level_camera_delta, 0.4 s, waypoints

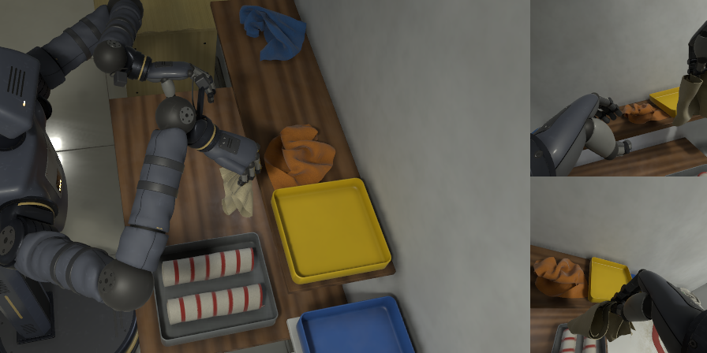R 80 1003 663, 20 97 11, 96 -17 -22, 0, tips 14 39 125, 21 52 126, 3 51 126, -13 47 122, -28 49 109. L -29 1053 864, 58 74 -32, -81 50 -31, 48, tips 15 -15 124, 21 -78 125, 4 -79 125, -13 -79 121, -27 -81 109. Base. Camera 2424, 10 84 54, 99 -12 0

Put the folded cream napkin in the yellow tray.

R500500500509499500500t501514496i499490497m501496498r500500500l500500500 L510482461476488507501t500500500i500500500m500501500r500499500l500500500 B500500500
